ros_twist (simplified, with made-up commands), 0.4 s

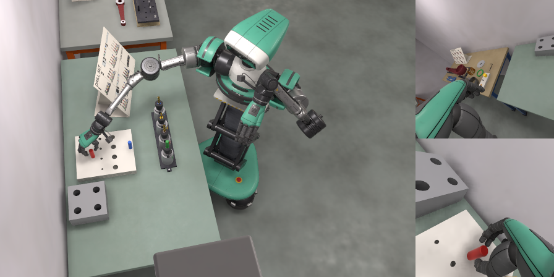R 658 -516 94, 0 0 -100, 85 -52 0, 31, tips 14 24 125, 23 70 126, 7 70 125, -9 40 66, -21 39 59. L 438 153 539, 0 0 -100, -100 0 0, 96, tips 15 12 123, 21 -106 124, 4 -106 125, -13 -107 122, -28 -104 102. Base. Camera 1299 337 1834, -49 -19 -85, -47 88 8

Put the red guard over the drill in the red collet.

right_twist: {linear: {x: 0.000, y: 0.000, z: 0.000}, angular: {x: 0.00, y: 0.00, z: 0.00}}
right_gripper: {position: 0.014}
right_thumb: {thumb_x: 0.001, thumb_y: 0.023, thumb_z: 0.000}
right_index: {index_x: 0.000, index_y: -0.028, index_z: 0.000}
right_middle: {middle_x: 0.000, middle_y: -0.021, middle_z: 0.000}
right_ring: {ring_x: 0.000, ring_y: 0.000, ring_z: 0.000}
right_little: {little_x: 0.000, little_y: 0.000, little_z: 0.000}
left_twist: {linear: {x: 0.000, y: 0.000, z: 0.000}, angular: {x: 0.00, y: 0.00, z: 0.00}}
left_gripper: {position: 0.096}
left_thumb: {thumb_x: 0.000, thumb_y: 0.000, thumb_z: 0.000}
left_index: {index_x: 0.000, index_y: 0.000, index_z: 0.000}
left_middle: {middle_x: 0.000, middle_y: 0.000, middle_z: 0.000}
left_ring: {ring_x: 0.000, ring_y: 0.000, ring_z: 0.000}
left_little: {little_x: 0.000, little_y: 0.000, little_z: 0.000}
cmd_vel: {linear: {x: 0.000, y: 0.000}, angular: {z: 0.000}}
